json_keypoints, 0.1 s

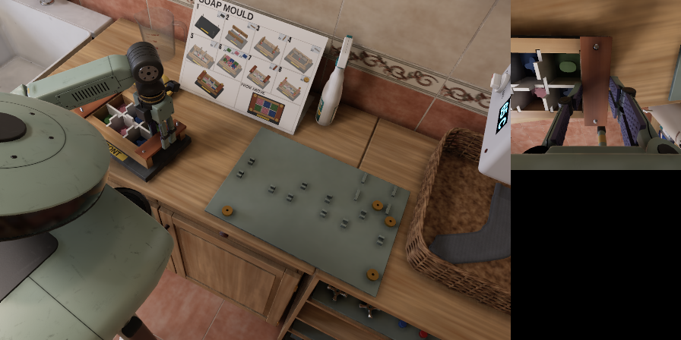R 509 170 94, 0 0 -100, -2 -100 0, 43. Base. Camera 71 -371 911, 50 27 -82, 56 -82 7
{"arm": {"points": [508.6, 170.5, 213.8, 509.6, 201.6, 93.7, 508.3, 138.5, 94.0]}, "base": [0.0, 0.0, 0.000]}

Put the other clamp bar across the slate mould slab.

{"arm": {"points": [508.9, 170.0, 209.4, 509.7, 196.6, 89.4, 508.4, 143.2, 89.5]}, "base": [0.0, 0.0, -0.001]}
